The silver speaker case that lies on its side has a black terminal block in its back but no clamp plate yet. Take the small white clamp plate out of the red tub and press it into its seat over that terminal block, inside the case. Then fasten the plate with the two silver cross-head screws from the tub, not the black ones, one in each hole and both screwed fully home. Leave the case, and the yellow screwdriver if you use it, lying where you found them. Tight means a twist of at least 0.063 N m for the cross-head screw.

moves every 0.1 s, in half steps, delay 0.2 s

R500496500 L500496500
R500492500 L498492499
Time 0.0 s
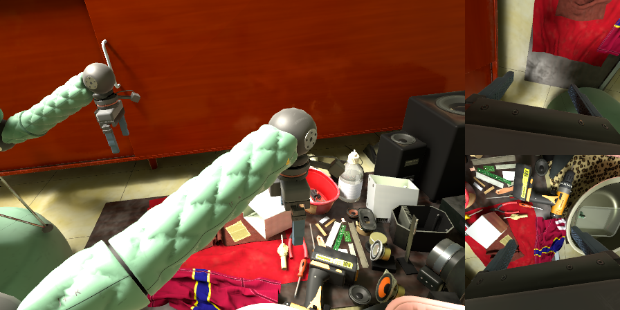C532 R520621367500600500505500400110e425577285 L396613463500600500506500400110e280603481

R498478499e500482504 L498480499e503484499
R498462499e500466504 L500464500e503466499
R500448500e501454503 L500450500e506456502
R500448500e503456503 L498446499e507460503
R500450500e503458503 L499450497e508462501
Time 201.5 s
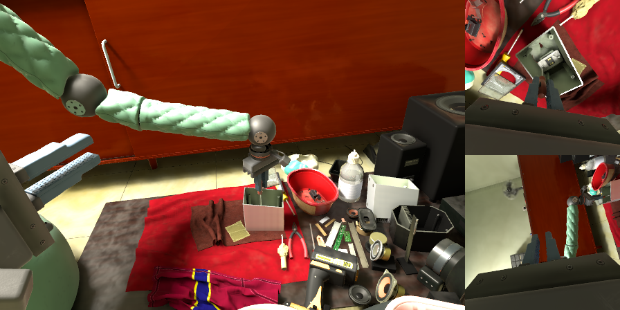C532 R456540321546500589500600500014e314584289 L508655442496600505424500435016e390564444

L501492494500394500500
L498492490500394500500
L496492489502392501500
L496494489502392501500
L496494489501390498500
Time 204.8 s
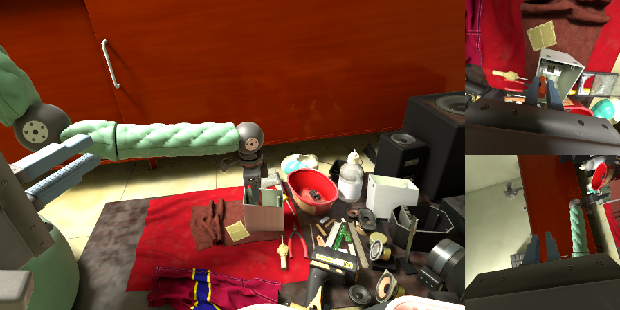C532 R456540321546500589500600500014e314584289 L504656429506600499511500599016e381568405

L500504500
L498502499
L498506499
L498508499500504500500
L499510502500524500500e504502526
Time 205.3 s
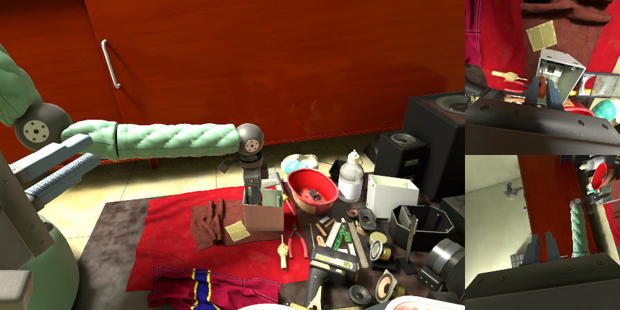C532 R456540321546500589500600500014e314584289 L504657429506600499511500599016e382568405

L498510504500550500500
L498508506498580499500
L499508506498604499500
L502510505500616500500
L503510503500618500500
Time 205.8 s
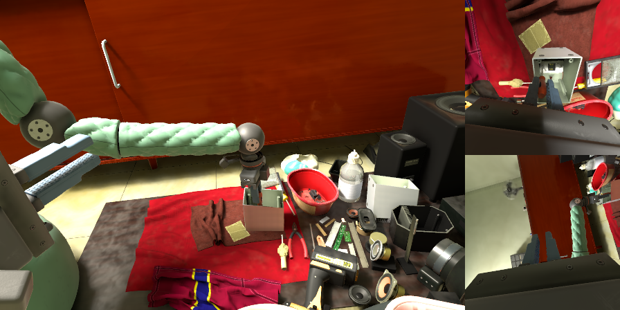C532 R456540321546500589500600500014e314584289 L504657429505600498544500590016e381569411

L503508503498620499500e521490568
L504510502498620499500e523486567
L504510500497618501500e528482556
L503510499498620499500e530482548
L502508496498620499500e527482542
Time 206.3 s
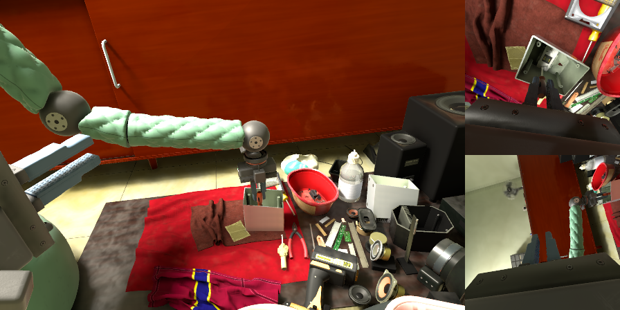C532 R456540321546500589500600500014e314584289 L506657430500600495600500505016e385568428

L502510494498620499500
L501510494499616502500
L499510493498620499500
L496508494498620499500
L496510494497620501500
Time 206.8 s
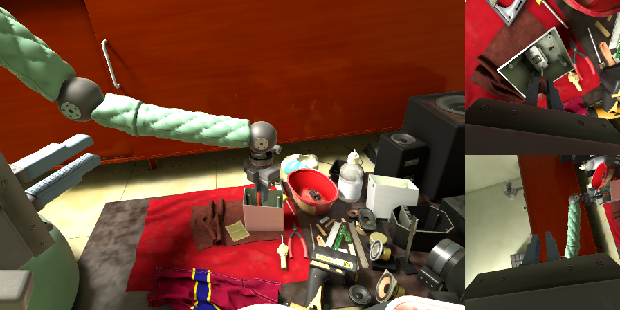C532 R456540321546500589500600500014e314584289 L507657429495600498552501414016e391564439

L494510493499620502500
L492508492500620500500
L492508494498618499500
L491510496497618501500
L490508498497618501500
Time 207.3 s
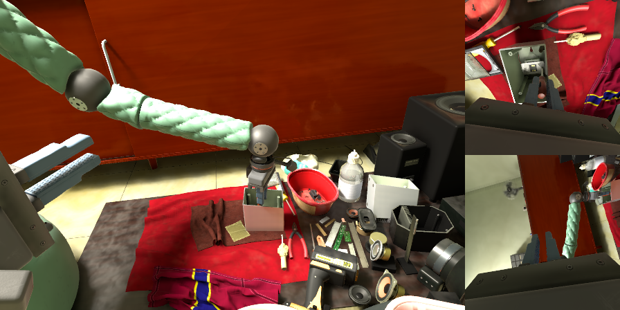C532 R456540321546500589500600500014e314584289 L507657427495600504448501415016e393561447

L489508500500620500500
L489508500498618499500
L488510502497614501500
L490510502499594502500
L493508501500570500500
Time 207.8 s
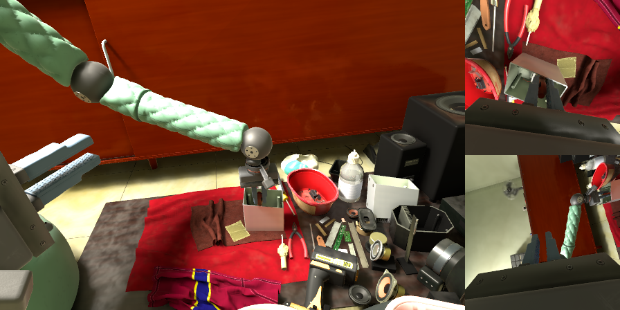C532 R456540321546500589500600500014e314584289 L506657427501600507400500506016e392558458

L493508501498538499500
hold
hold
L496508498499502502500
hold
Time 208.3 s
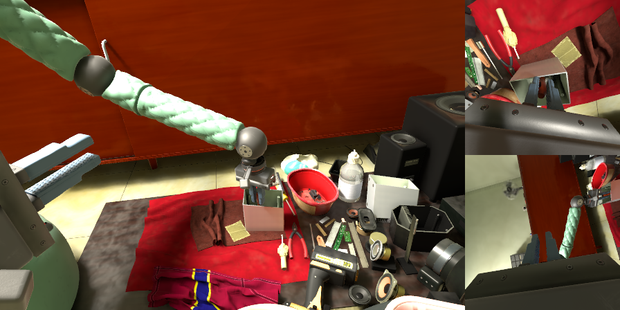C532 R456540321546500589500600500014e314584289 L505657427504600505417501555016e392556465

hold
L497504501
L497498501
L498490499
L498486499500496500500
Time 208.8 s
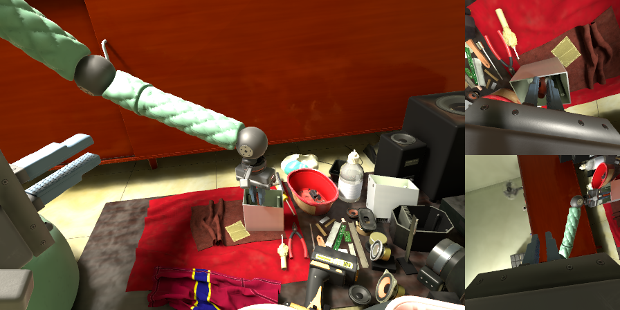C532 R456540321546500589500600500014e314584289 L505657427503600505417500556016e393556464

L503484499500476500500
L503488499500450500500
L503492497500420500500
L505496498500396500500
L508498501503388499500
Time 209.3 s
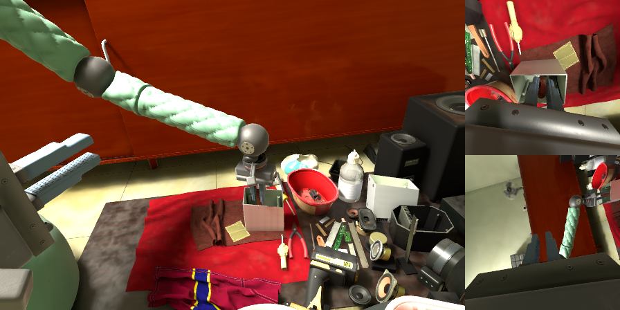C532 R456540321546501589500600499014e314584289 L505655427502600505405500533016e392557464

L506498501503384499500
L506498502500382500500
L505496504500384500500
L502496505500384500500
L502496505503384499500
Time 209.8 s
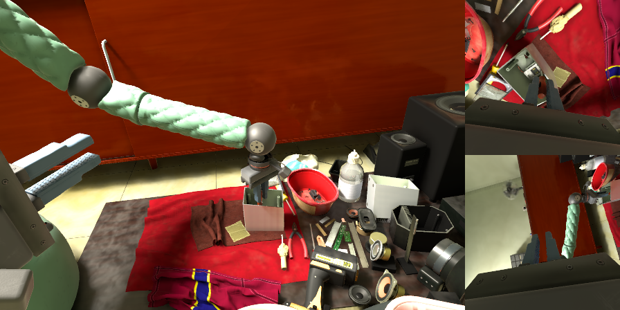C532 R456540321546500589500600500014e314584289 L507655427496600504425500434016e392560452

L501498507502386501500
L501498507500384500500
L499498508500382500500e495508472
L498496506501382498500e491510470
L497496507501384498500
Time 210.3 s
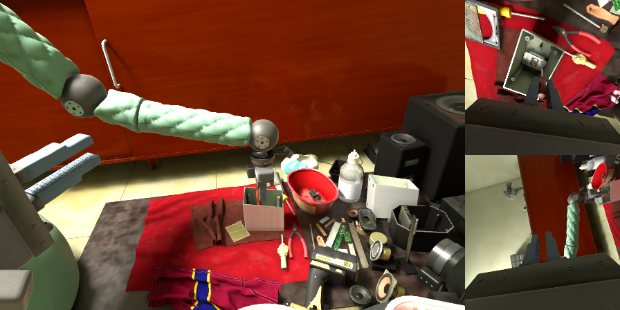C532 R456540321546500589500600500014e314584289 L507655429494600498522500402016e391563442

L494496504500386500500
L492498503502384501500
L493498501502382501500
L493498501500386500500
L491498501501384498500
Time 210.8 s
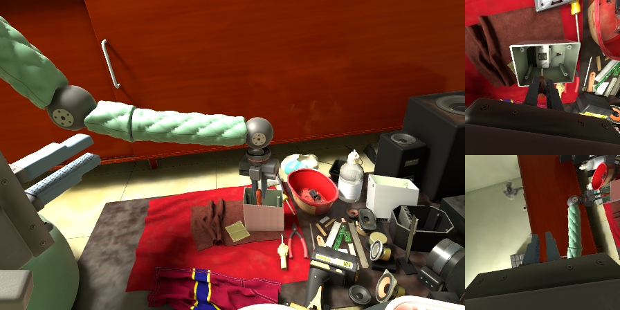C532 R456540321546500589500600500014e314584289 L506655430498600494597501474016e386567432

L493496497503384499500
L495496496502388501500e493502445
L495498496500408500500
L497498497500436500500
L499496497500464500500
